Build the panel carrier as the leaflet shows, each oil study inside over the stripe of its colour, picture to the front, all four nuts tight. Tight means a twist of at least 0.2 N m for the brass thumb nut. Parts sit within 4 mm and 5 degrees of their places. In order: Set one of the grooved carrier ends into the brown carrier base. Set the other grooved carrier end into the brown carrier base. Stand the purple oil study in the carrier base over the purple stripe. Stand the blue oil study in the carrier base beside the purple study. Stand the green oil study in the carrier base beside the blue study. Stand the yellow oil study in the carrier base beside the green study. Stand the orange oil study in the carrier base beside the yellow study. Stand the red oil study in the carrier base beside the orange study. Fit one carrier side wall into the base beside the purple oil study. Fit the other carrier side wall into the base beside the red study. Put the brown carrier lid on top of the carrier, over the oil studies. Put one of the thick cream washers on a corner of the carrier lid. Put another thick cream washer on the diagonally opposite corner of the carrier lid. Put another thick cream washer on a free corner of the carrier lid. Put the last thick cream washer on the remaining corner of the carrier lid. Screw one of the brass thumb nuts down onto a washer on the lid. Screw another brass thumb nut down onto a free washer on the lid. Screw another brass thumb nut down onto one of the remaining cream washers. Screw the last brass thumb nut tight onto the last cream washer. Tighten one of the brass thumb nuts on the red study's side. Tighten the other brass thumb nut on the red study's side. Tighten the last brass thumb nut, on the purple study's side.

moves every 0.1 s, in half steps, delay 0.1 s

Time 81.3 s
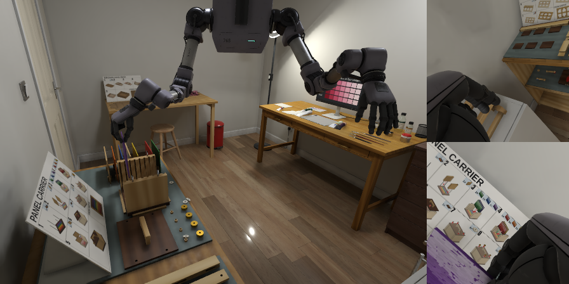C523 R411592465491600499414492449000t515541624i521555625m505553626r488543556l472540551e460556556 L625560429500600500511500599096t515512623i526395624m505394625r484394622l460398603e622542528

hold
hold
R501502502501498502500
R501506502504494503500
R501510502505492502500
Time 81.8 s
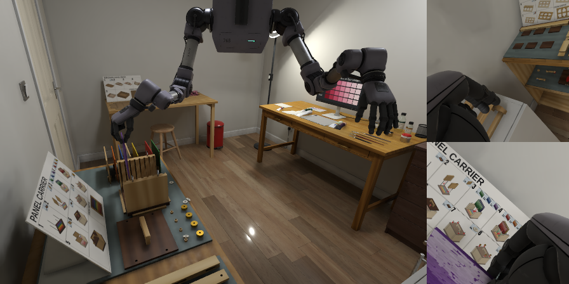C523 R411593466490599500415491448000t515541624i521555625m505553626r488543556l472540551e461556557 L625560429500600500511500599096t515512623i526395624m505394625r484394622l460398603e622542528

R500510500
R500508500
R501508497
R501508497
R502506499497500499500
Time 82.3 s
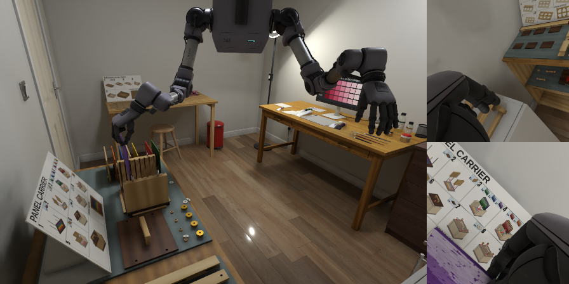C523 R411596466490599501417492445000t515541624i521555625m505553626r488543556l472540551e461556557 L625560429500600500511500599096t515512623i526395624m505394625r484394622l460398603e622542528

R501506502
R497508504497500499500
R497506502497500499500
hold
R500500500
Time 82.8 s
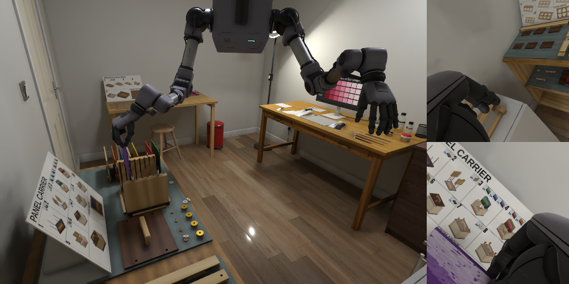C523 R411598466490600499417491445000t515541624i521555625m505553626r488543556l472540551e460556558 L625560429500600500511500599096t515512623i526395624m505394625r484394622l460398603e622542528

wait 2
R500498500
R500492500
R500490500
R500488500
R500488500
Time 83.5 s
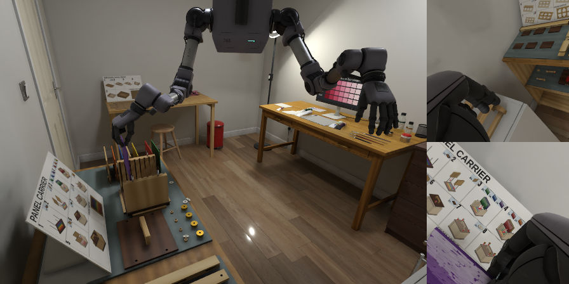C523 R411597466490600499417491445000t515541624i521555625m505553626r488543556l472540551e460556558 L625560429500600500511500599096t515512623i526395624m505394625r484394622l460398603e622542528

R500488500
R500490500498498501500
R502492499498498505500
R503496501
R503504501499498503500
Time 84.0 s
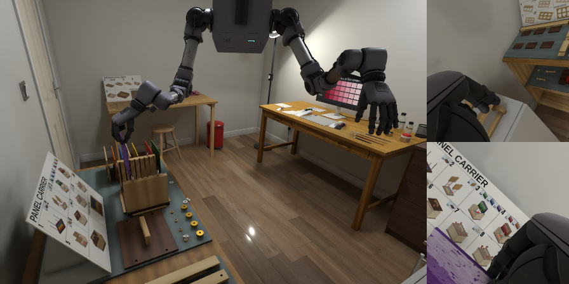C523 R411594466488599498417489445000t515541624i521555625m505553626r488543556l472540551e461556559 L625560429500600500511500599096t515512623i526395624m505394625r484394622l460398603e622542528

R500508500
R500510500
R501510497
R501508497499500498500
R500508500496500497500
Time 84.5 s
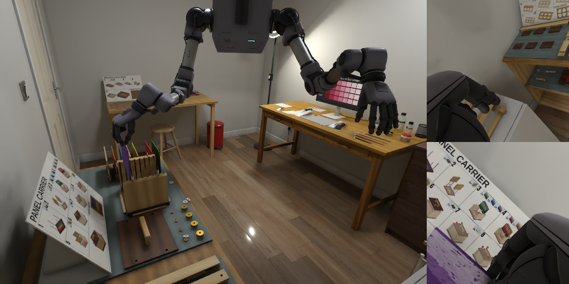C523 R412596466487599498418488444000t515541624i521555625m505553626r488543556l472540551e461557559 L625560429500600500511500599096t515512623i526395624m505394625r484394622l460398603e622542528

R497508504
R498506505497500499500
R499504503
hold
hold
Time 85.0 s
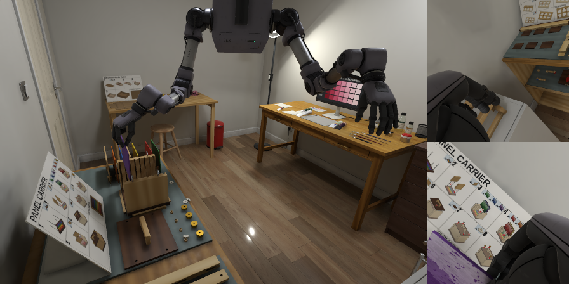C523 R411597466488599496418488444000t515540624i521555625m505553625r488543556l472540551e461557560 L625560429500600500511500599096t515512623i526395624m505394625r484394622l460398603e622542528

hold
R500498500
R500494500
R500490500
R500488500
R500488500
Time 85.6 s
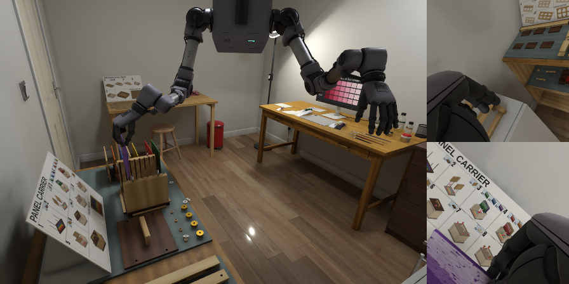C523 R411596466488599496418488444000t515540624i521555625m505553625r488543556l472540551e461557560 L625560429500600500511500599096t515512623i526395624m505394625r484394622l460398603e622542528

R499486498
R499488498
R500488500
R501492502497500499500
R501496502496498500500
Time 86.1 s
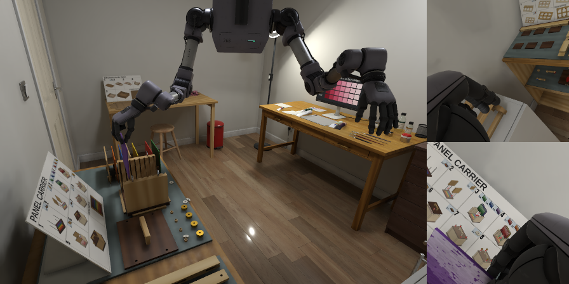C523 R411593466488599496418488444000t515540624i521555625m505553625r488543556l472540551e460557560 L625560429500600500511500599096t515512623i526395624m505394625r484394622l460398603e622542528

R499500503491494500500
R499504503488492500500
R499506503488494500500
R498508501
R498510501
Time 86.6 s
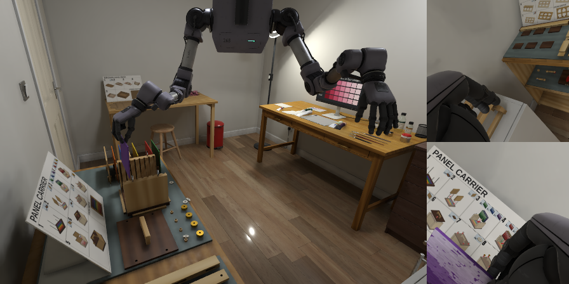C523 R411593466489598487420483442000t515540624i521555625m505553625r488543556l472540551e459558565 L625560429500600500511500599096t515512623i526395624m505394625r484394622l460398603e622542528

R500510500
R502510499
R502510499497500499500
R499508498
R497508504496500497500
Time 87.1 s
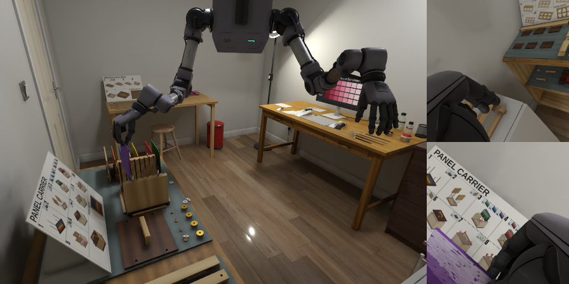C523 R411596466489598485421483442000t515540624i521555625m505553625r488543556l472540551e459558566 L625560429500600500511500599096t515512623i526395624m505394625r484394622l460398603e622542528

R497506504
hold
hold
hold
hold
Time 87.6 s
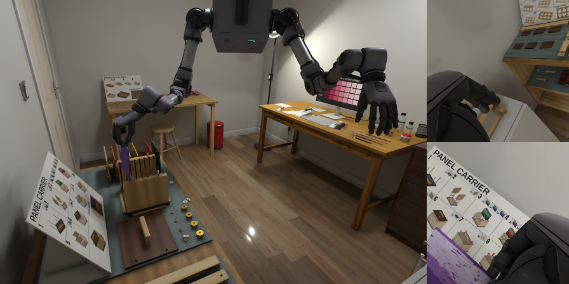C523 R411597467490598484420483442000t515540624i521555625m505553625r488543556l472540551e458558567 L625560429500600500511500599096t515512623i526395624m505394625r484394622l460398603e622542528

R500498500
R500494500
R500490500
R500488500
R500488500
R500488500
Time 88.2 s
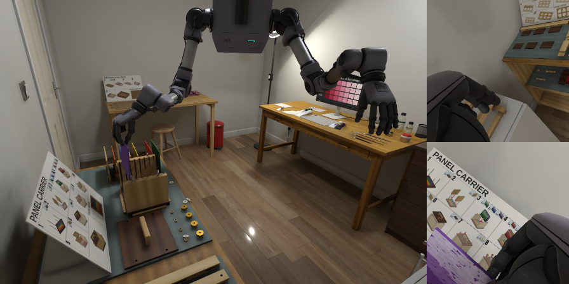C523 R411595467490598484420483442000t515540624i521555625m505553625r488543556l472540551e458558567 L625560429500600500511500599096t515512623i526395624m505394625r484394622l460398603e622542528

R502490499500500504500
R503494498503498510500
R503496498506498510500
R501496497506500510500
R501500497503500510500
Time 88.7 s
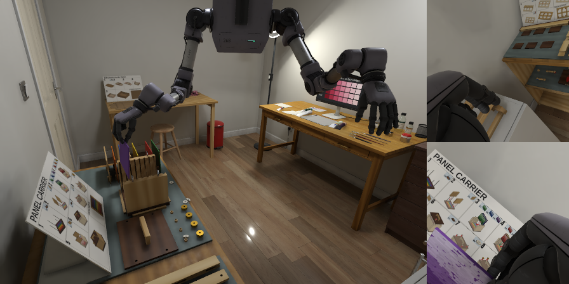C523 R411593466483598487422479441000t515540624i521555625m505553625r488543556l472540551e460558566 L625560429500600500511500599096t515512623i526395624m505394625r484394622l460398603e622542528

R502506499
R501510502
R500510500
R501508497
R501506497497500499500
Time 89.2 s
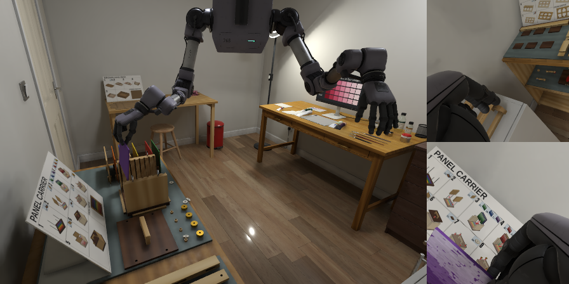C523 R412595466481597487423477441000t515540624i521555625m505553625r488543556l472540551e461559566 L625560429500600500511500599096t515512623i526395624m505394625r484394622l460398603e622542528

R500508500496500497500
R497510504496500497500
R497506504
hold
hold
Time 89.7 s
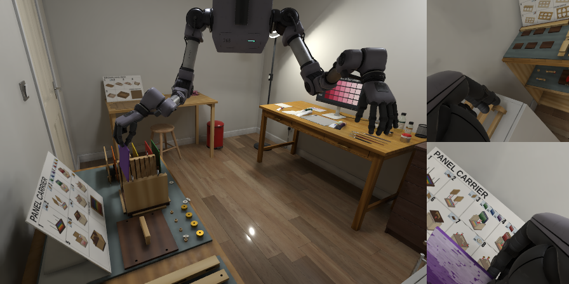C523 R411597467482597485422477441000t515540624i521555625m505553625r488543556l472540551e461559567 L625560429500600500511500599096t515512623i526395624m505394625r484394622l460398603e622542528

hold
R500498500
R500494500
R500490500
R500488500
R500488500
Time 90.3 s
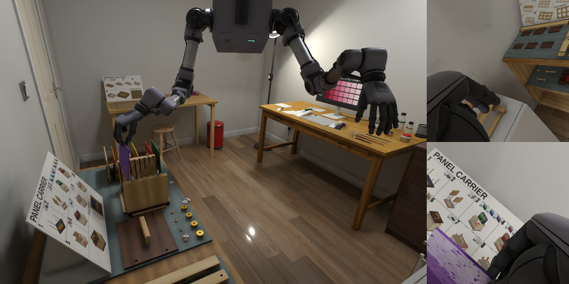C523 R411596467482597485422477441000t515540624i521555625m505553625r488543556l472540551e461559567 L625560429500600500511500599096t515512623i526395624m505394625r484394622l460398603e622542528

R499490498502500499500
R499492498507502501500
R500492496512504500500
R502496495511502499500t503521491i499488495m500490495
R501502497
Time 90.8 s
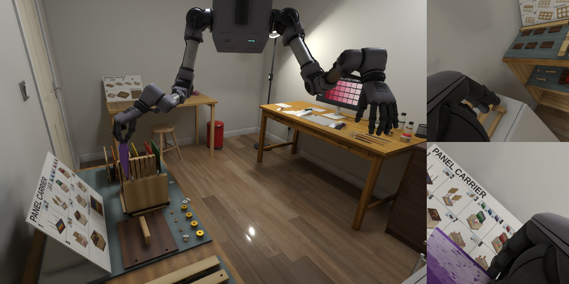C523 R411593466482598491421480441000t515540624i521555625m505553625r488543556l472540551e461558564 L625560429500600500510500599096t515512623i526395624m505394625r484394622l460398603e622542528

R500508500
R500510500
R499510498
R502508499
R500508500497502499500
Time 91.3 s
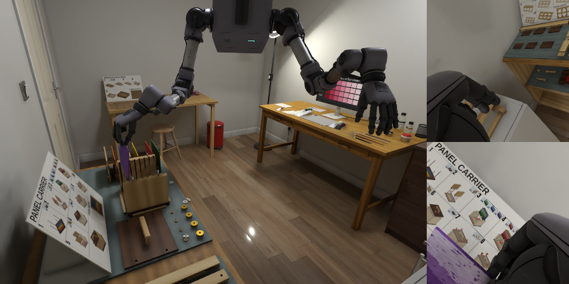C523 R411596466483598492422481441000t515540624i521555625m505553625r488543556l472540551e461558563 L625560429500600500511500599096t515512623i526395624m505394625r484394622l460398603e622542528

R499510503496502497500
R500500500500500500500
R502500499
hold
hold
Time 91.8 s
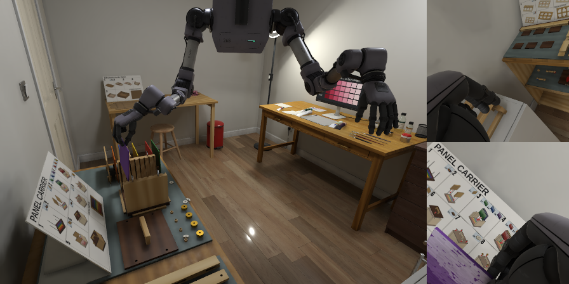C523 R411596466483598491421481441000t515540624i521555625m505553625r488543556l472540551e462558563 L625560429500600500511500599096t515512623i526395624m505394625r484394622l460398603e622542528

hold
hold
R501490497502500499500
R501482497
R499482498507504496500
R497490499511506491500
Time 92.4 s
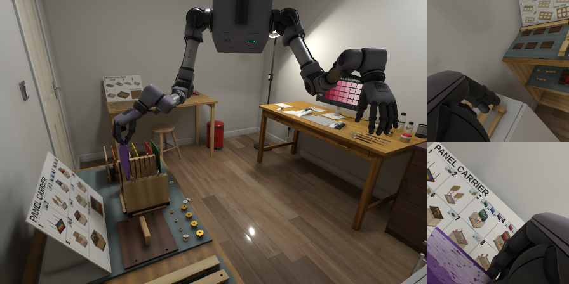C523 R412594465483598493421482442000t515540624i521555625m505553625r488543556l472540551e461557561 L625560429500600500511500599096t515512623i526395624m505394625r484394622l460398603e622542528

R498492497513506490500
R498494497512506493500
R501500497507504496500
R500504500
R501504502502500499500
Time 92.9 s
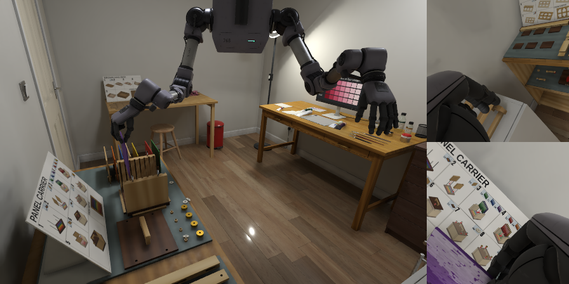C523 R411593465490599502417492444000t515540624i521555625m505553625r488543556l472540551e460555556 L625560429500600500510500599096t515512623i526395624m505394625r484394622l460398603e622542528

hold
hold
hold
hold
R498504501
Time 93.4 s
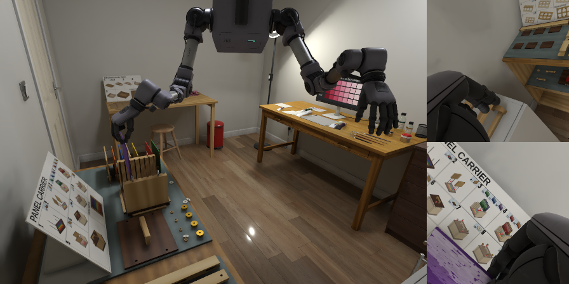C523 R412593465490599503417493444000t515540624i521555625m505553625r488543556l472540551e460555556 L625560429500600500511500599096t515512623i526395624m505394625r484394622l460398603e622542528

R497508502498500501500
R497508502
R500508500
R502508499499500498500
R502508499
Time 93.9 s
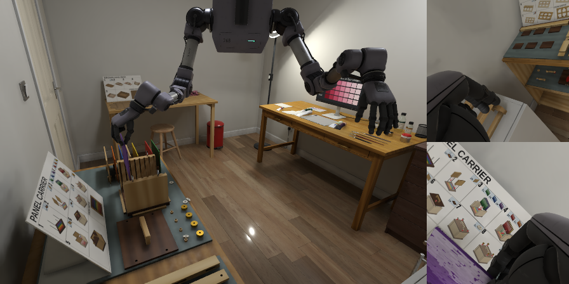C523 R411595465490599502417493444000t515540624i521555625m505553625r488543556l472540551e460556556 L625560429500600500511500599096t515512623i526395624m505394625r484394622l460398603e622542528

R499508498497500499500
R500508500
R499508503497500499500
R497506504496500497500
hold
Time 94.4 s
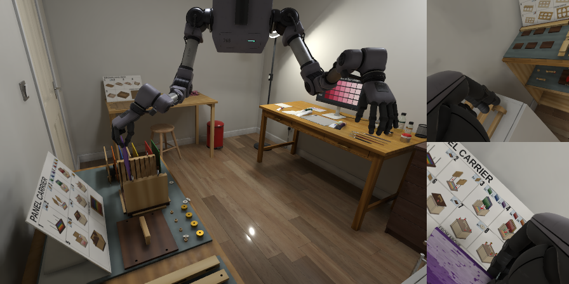C523 R411597465491600500417492444000t515540624i521555625m505553625r488543556l472540551e460556557 L625560429500600500511500599096t515512623i526395624m505394625r484394622l460398603e622542528

hold
R502500499
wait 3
R500500500
hold
hold
R499520503497500499500
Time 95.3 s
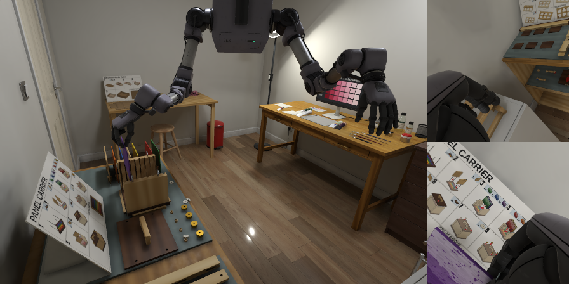C523 R411598466492600499417493445000t515540624i521555625m505553625r488543556l472540551e460556558 L625560429500600500511500599096t515512623i526395624m505394625r484394622l460398603e622542528

R498542505
R498560505497500499500
R499566503
R499574503t502521492
R500574500
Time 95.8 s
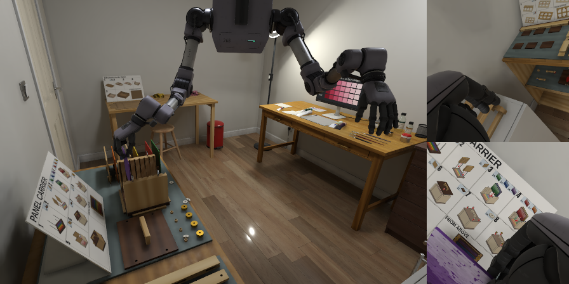C523 R411614467492600497417492445000t515540624i521555625m505553625r488543556l472540551e461556558 L625560430500600500510500599096t515512623i526395624m505394625r484394622l460398603e622542528

R499570498
R500560500
R500546500
R500530500
R500512500
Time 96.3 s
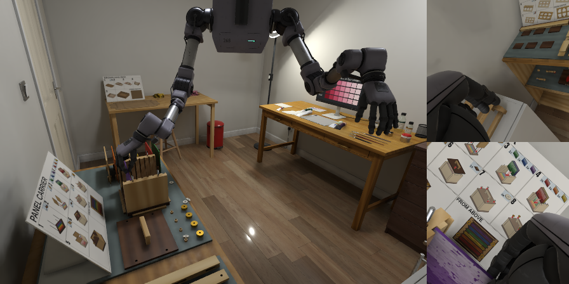C523 R411628466492600497417492445000t515540625i521555625m505553626r488543556l472540551e462555554 L625560429500600500511500599096t515512623i526395624m505394625r484394622l460398603e622542528

R500504500
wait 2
Rt502516494i499491496m500492496
R500498500t500505498i500497499m500497499
Rt500499500i500501500m500501500
R501492502
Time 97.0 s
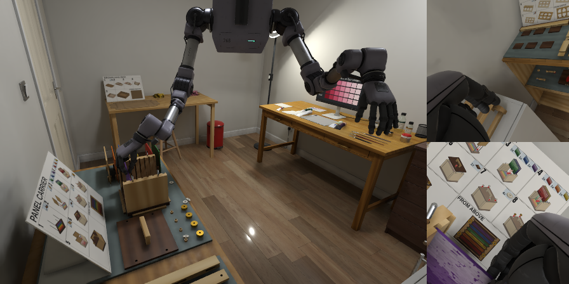C523 R411629467492600497417492445000t515539625i521555625m505553626r488543556l472540551e462555553 L625560429500600500511500599096t515512623i526395624m505394625r484394622l460398603e622542528

R496472509i500501500m500501500
R490452519t500500499i500501500m500501500
R480442538t500497500i500503500m500503500
R469442559t500494500i501506500m500506500r500498504l500499503
R459466575500502500500i500504500r500499505l500499504
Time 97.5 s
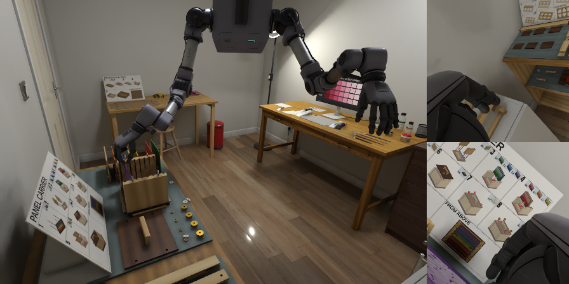C523 R408618473492600497417492445005t515537625i521558625m505556626r488543556l472540551e460557562 L625560429500600500511500599096t515512623i526395624m505394625r484394622l460398603e622542528

R455488587r500499505l500499505
R452504595499502498500i500499500r500499506l500499505
R453510593497504499500i500499500m500500499l500499504
R451512593r500499504l500499503
R452512591500502500500
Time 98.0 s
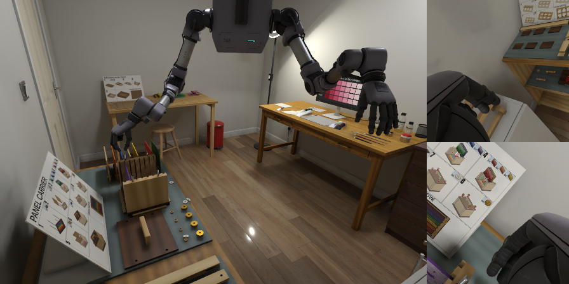C523 R394617500492600496416491447012t515533625i522560625m505560625r489540565l473538558e444555591 L625560429500600500511500599096t515512623i526395624m505394625r484394622l460398603e622542528

R450512592500502500500
R453514588
R461524574500502500500
R470536560
R482542538498502501500
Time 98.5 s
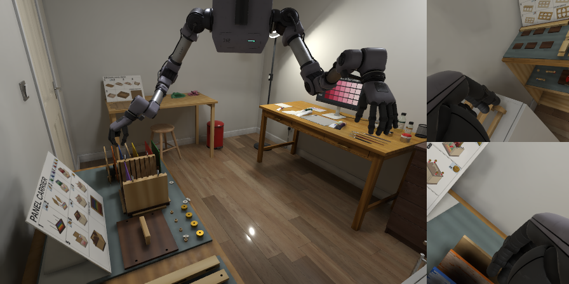C523 R384622520492600496415491448012t515533625i522560625m505560625r489540566l473538559e435547606 L625560430500600500511500599096t515512623i526395624m505394625r484394622l460398603e622542528

R489542522
R498526508
R499508503
hold
R500500500
